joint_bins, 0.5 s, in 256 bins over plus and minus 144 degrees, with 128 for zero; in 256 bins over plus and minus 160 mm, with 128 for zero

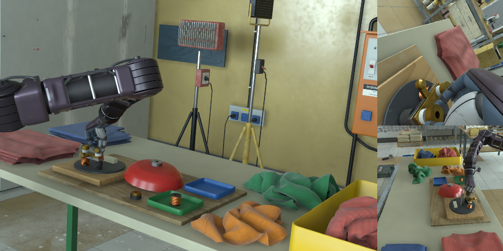R joints 109 40 -121 104 118 -33 -50, 497 -52 105, 25 0 -97, -3 100 -1, 10, tips 14 23 104, 14 55 105, 5 38 53, -8 35 47, -18 35 43. Torso joints 567. Base. Camera -644 -1061 505, 84 51 -20, 53 -84 7

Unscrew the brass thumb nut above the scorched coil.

118 121 141 108 142 96 84 0 128 128 128 128 128 128 128 128 128 128 128 128 128 128 128 128 128 128 128
